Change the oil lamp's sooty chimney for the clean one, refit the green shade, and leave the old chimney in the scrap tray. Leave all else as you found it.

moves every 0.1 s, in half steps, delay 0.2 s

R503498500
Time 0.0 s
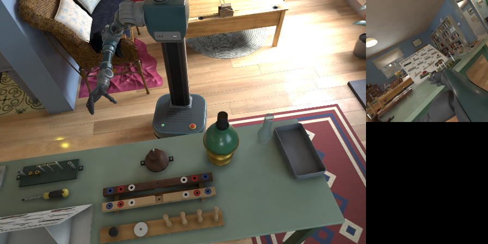C554 R385745459557517420424474441096t515488623i521606624m504606625r487607622l472604602e375739594

hold
Ri501500500r500489501l500498501
Ri502500500m501500500r500458494l502476507
Ri502500500m502500500r502437467l506446496
Rm502500500r503450447l507439468
Rr502477457l505462455
Rl501489465
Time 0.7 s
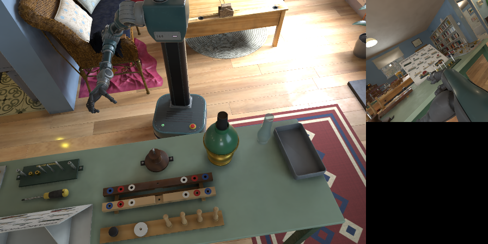C554 R385745460557517420424474441096t515488623i523605624m505606625r488562613l474577609e375739594

Rl500500486
Rr500500498l500501494
R503496500r500500498e496494499
R503488500r500500498e496486499
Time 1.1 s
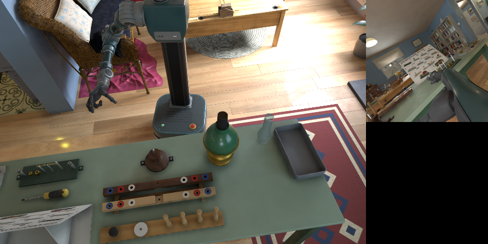C554 R385745460557517420424474441096t515488623i523606624m506606625r490539571l478538563e375739594

R503478500r500500498e493474499
R501466499e493462499
R503456500r500500498e496456499
R503446500r500501499e511464499
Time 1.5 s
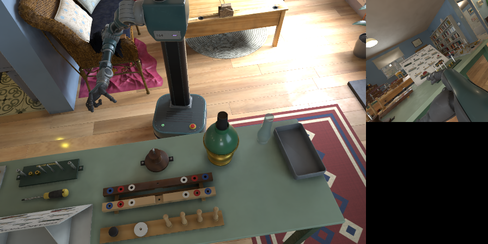C554 R385743460557517420424474441096t515488623i523606624m506606625r490539568l478539560e375738594

R504446498r500501499e518470501
R504448498e514466499
R503452500e500454500
R501452499e493450499
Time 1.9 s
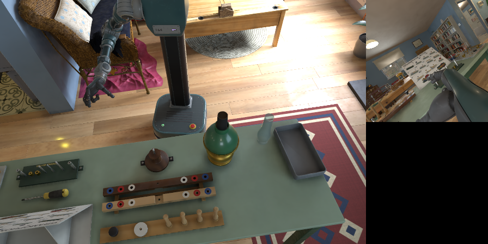C554 R385733460557517420424474441096t515488623i523606624m506606625r490540567l478539560e378731594

R501454499e493450499
R503454500e496452499
R503456500e492450500
R504454498e494454500
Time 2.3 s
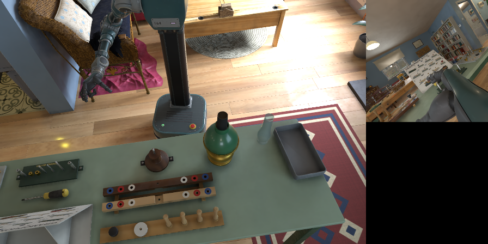C554 R385724459557517420424474441096t515488623i523606624m506606625r490540566l478539560e379723594

R504456498e490450499
R503454500e494452500
R503456500e490450499
R503456500e494454500
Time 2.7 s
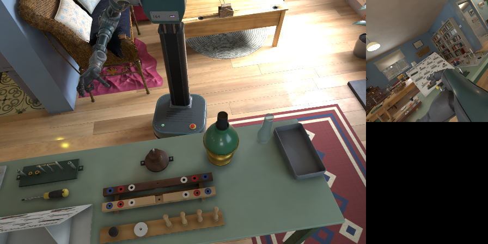C554 R385715459557517420424474441096t515488623i523606624m506606625r490540566l478539560e379714594

R504456498e496456499
R504456498e496454499
R504454498e493450499
R503452500e493450499
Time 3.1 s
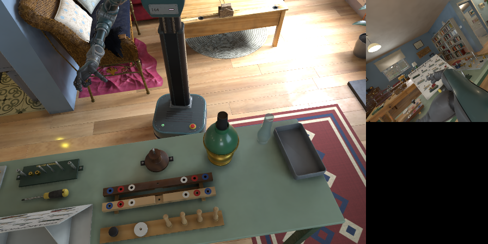C554 R385706460557517420424474441096t515488623i523606624m506606625r490540566l478539560e379705594

R503454500e487448499
R503458500e487450499
R504462498e486450498
R504466498e476440497
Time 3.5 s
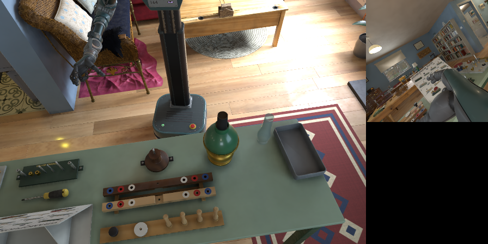C554 R385697460557517420424474441096t515488623i523606624m506606625r490540566l478539560e379696594

R504474498e469442496
hold
hold
R503498500
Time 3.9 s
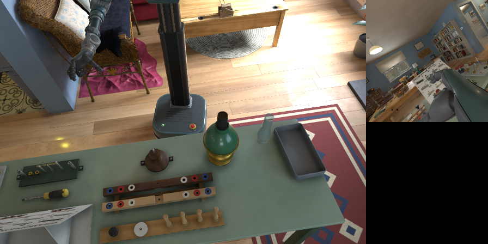C554 R385690459557517420424474441096t515488623i523606624m506606625r490540566l478539560e375685593

hold
hold
hold
B500502501
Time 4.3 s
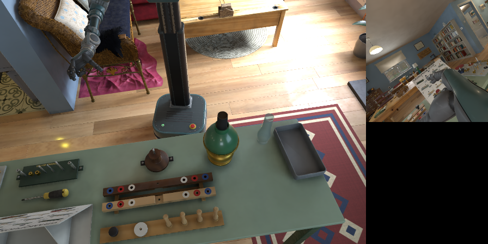C554 R385690459557517420424474441096t515488623i523606624m506606625r490540566l478539560e375685593

B501509504
B503520509
B505534514
B507546519
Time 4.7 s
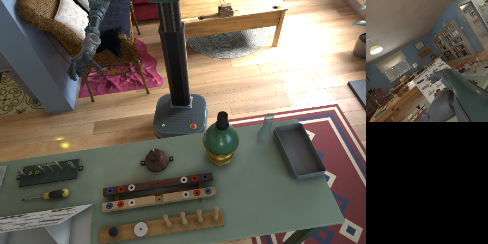C554 R387690459558517420424474440096t515488623i523606624m506606625r490540566l478539560e376685593

B508556523
B509562527
B509567529
B509569529
